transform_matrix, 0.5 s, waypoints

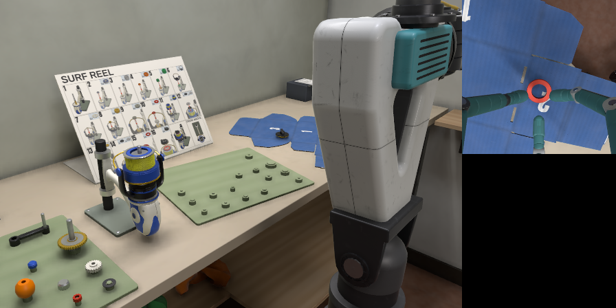R 336 -543 64, 0 0 -100, -25 97 0, 32, tips 0 -23 199, 20 11 200, -20 11 200. Camera -204 550 486, 63 -67 -39, -73 -69 1
matrix: -0.969 -0.248 0.003 0.336 -0.248 0.969 0.000 -0.543 -0.003 -0.001 -1.000 0.064; gripper: 0.032; thumb: 0.000 -0.023 0.199; index: 0.020 0.011 0.200; middle: -0.020 0.011 0.200

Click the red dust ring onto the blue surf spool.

matrix: -0.969 -0.248 0.003 0.336 -0.248 0.969 0.000 -0.544 -0.003 0.000 -1.000 0.019; gripper: 0.033; index: 0.019 0.011 0.200
